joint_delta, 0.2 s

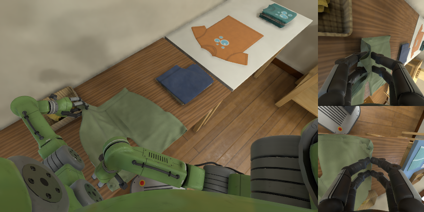R joints -69 -35 65 74 50 -102 -29, 155 214 170, -17 43 -89, -61 66 43, 0, tips 18 -6 148, 18 6 146, -18 4 146, -18 -7 148. L joints 40 -8 56 43 76 -113 124, 506 353 134, 38 -50 -78, 46 -63 63, 0, tips 18 4 143, 18 -12 144, -18 -8 141, -18 7 140. Torso joints 829. Base. Head -5 62. Camera 96 -4 856, 47 -4 -88, -9 -100 0

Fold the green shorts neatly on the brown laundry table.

R542460535531541452493500t500531480i500462473m500462471r500540471 L470493517508469506536500t500488493i500515493m500513494r500488494 B500500500
